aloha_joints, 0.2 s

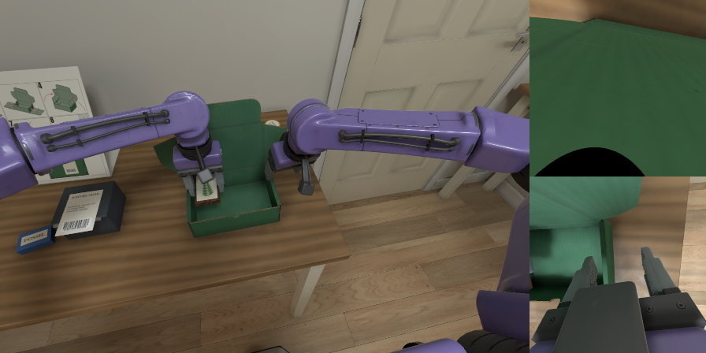R joints 111 50 71 115 -74 -79 82, 528 -147 105, 37 11 -92, 14 -99 -6, 64. L joints 111 19 68 85 -41 -93 87, 525 43 92, -1 1 -100, -1 -100 -1, 58. Torso joints 658. Base. Camera 126 -17 570, 64 -13 -76, -21 -98 0
[1.929, 0.330, 1.188, 1.486, -0.711, -1.629, 1.524, 0.61, 1.929, 0.869, 1.246, 2.002, -1.299, -1.373, 1.428, 0.68, 0.658, 0.000, 0.000, 0.000]

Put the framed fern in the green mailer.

[1.836, 0.293, 1.158, 1.461, -0.827, -1.525, 1.521, 0.58, 1.929, 0.869, 1.247, 2.002, -1.299, -1.373, 1.427, 0.68, 0.657, 0.000, 0.000, 0.000]
